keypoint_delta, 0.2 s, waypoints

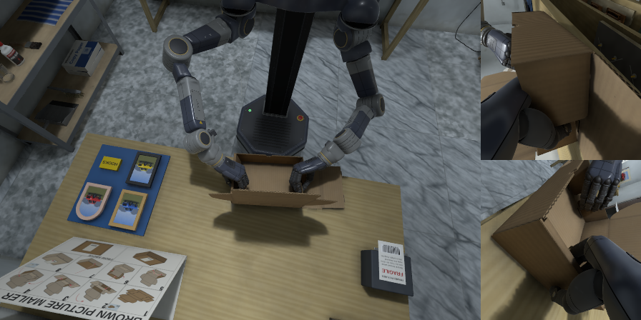R -40 837 253, -3 91 -42, 100 0 -7, 16, tips 15 34 123, 21 65 125, 4 65 124, -12 64 122, -28 65 109. L 199 838 232, -17 61 -77, 98 0 -21, 0, tips 15 -39 124, 21 -53 125, 5 -52 124, -12 -49 121, -28 -51 109. Base. Camera 1668, -2 92 39, 100 2 0

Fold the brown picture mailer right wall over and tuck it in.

R497498501518499499485499500t504529488i500482494m500491498r500496499l500500500 L500507501499497497499497497t500488496i499506498m500501500r501504498l500500500 B500500500
